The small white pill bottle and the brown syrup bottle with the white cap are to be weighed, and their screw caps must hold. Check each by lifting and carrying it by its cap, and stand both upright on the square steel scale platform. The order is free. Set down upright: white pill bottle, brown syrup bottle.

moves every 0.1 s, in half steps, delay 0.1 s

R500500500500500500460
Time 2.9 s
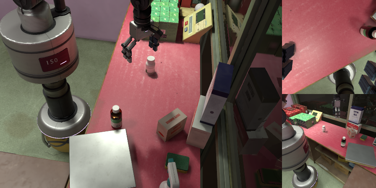C549 R506676467500600500419500441120e440574496

R495508491500500500460
R486518476500500500460
R472534458500500500460
R462548442500500500460
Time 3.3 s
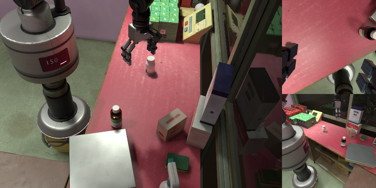C549 R505678464500600500419500441108e439574495

R455558431500500500460
R454560426500500500463
R453560424
R451562423
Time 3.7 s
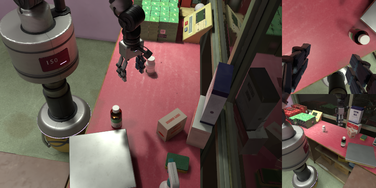C549 R496689450500600501419500441071e439577487

R451562426
R451562426
R458556434
R463550443
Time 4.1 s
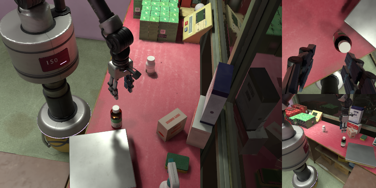C549 R486702436500600501419500441058e438583477

R477534461
hold
hold
hold
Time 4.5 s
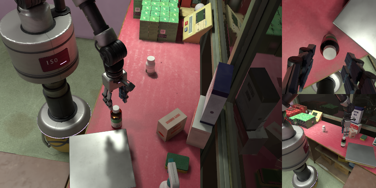C549 R482707429500600500419500441058e438588471

R499500502
R500504500
R498516499
R498530499
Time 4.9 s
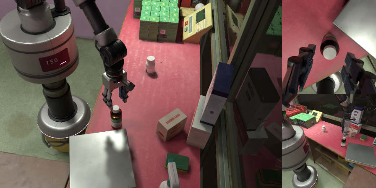C549 R482708429500600500419500441058e438588471

R498542499
R500544500
R500538500
R500528500
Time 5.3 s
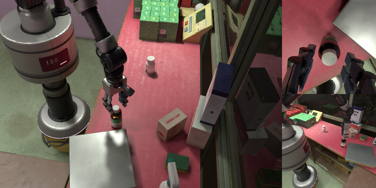C549 R481716429500600500419500441058e440592469

R500514500
hold
hold
R500498500500500500461
hold
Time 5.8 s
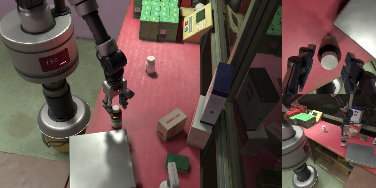C549 R481718429500600500419500441058e441594468

hold
hold
hold
hold
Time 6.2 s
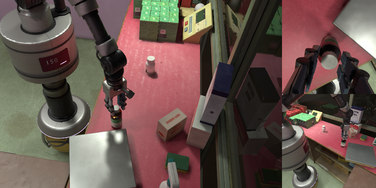C549 R481718429500600500419500441037e440594468

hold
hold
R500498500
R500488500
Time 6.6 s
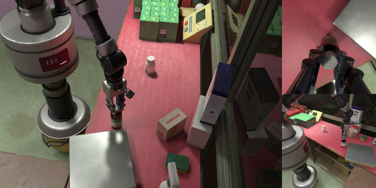C549 R481718429500600500419500441028e440594468

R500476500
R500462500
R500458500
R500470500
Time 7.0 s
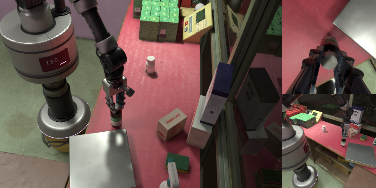C549 R481714429500600500419500441029e439592469

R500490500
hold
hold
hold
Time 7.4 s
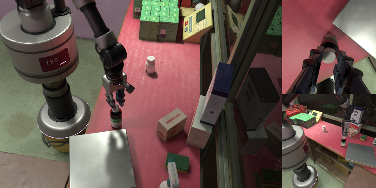C549 R482711429500600500419500441024e438590470

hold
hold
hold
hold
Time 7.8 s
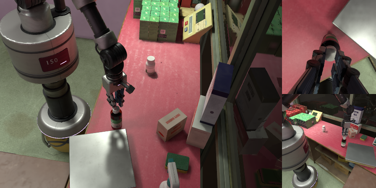C549 R482711429500600500419500441019e438590470

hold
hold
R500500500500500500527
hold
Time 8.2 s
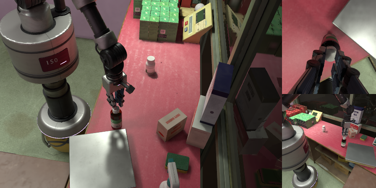C549 R482711429500600500419500441019e438590470

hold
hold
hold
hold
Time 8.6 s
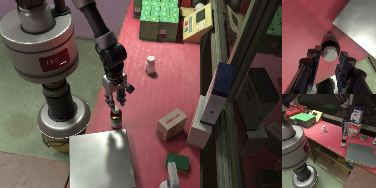C549 R482711429500600500419500441039e438590470

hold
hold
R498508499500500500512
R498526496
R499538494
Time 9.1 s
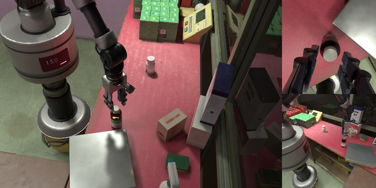C549 R481711429500600500419500441046e439590470

R500538497
R501526498
hold
R500502500
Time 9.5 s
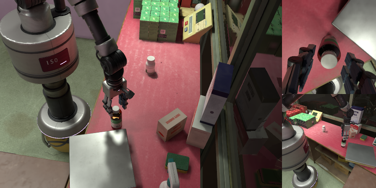C549 R481718428500600500419500441058e440594468

hold
R499500502500500500461
hold
R500500500
hold
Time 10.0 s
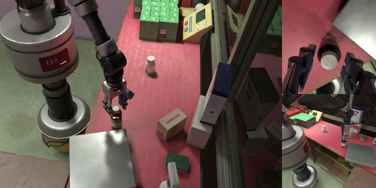C549 R481718429500600500419500441054e440595467

hold
hold
hold
hold
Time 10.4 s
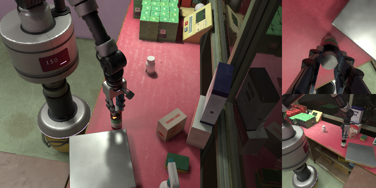C549 R481718428500600500419500441029e440595467

R500494500
R500482500
R500468500
R500460500
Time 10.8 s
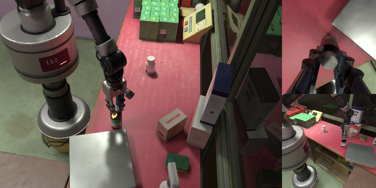C549 R481717428500600500419500441028e440594468

R500462500
hold
hold
hold
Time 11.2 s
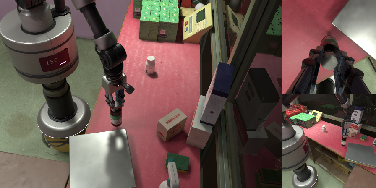C549 R481711428500600500419500441028e438590470

hold
hold
R499476494
R495452483
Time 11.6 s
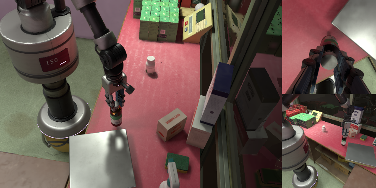C549 R481711428500600500419500441028e438590469

R487434459
R474434436
R467446410
R461464398
